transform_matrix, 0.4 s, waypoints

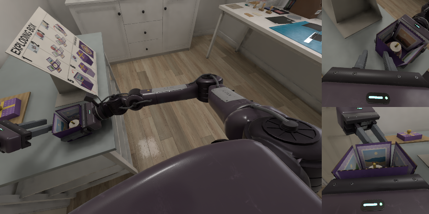R 463 195 40, 8 99 -14, 100 -8 -1, 98. L 480 243 66, 48 -57 -67, -76 -65 0, 40. Base. Camera 118 -31 456, 51 -27 -82, -46 -89 0
right matrix: 0.016 0.997 0.079 0.463 0.140 -0.081 0.987 0.195 0.990 -0.005 -0.140 0.040; gripper: 0.098
left matrix: 0.434 -0.763 0.479 0.480 -0.509 -0.646 -0.569 0.243 0.744 0.003 -0.669 0.066; gripper: 0.040
base: 0.000 0.000 0.000

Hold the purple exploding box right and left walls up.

right matrix: 0.016 0.997 0.079 0.462 0.140 -0.080 0.987 0.195 0.990 -0.005 -0.140 0.040
left matrix: 0.432 -0.764 0.479 0.483 -0.509 -0.645 -0.570 0.231 0.744 0.002 -0.668 0.066
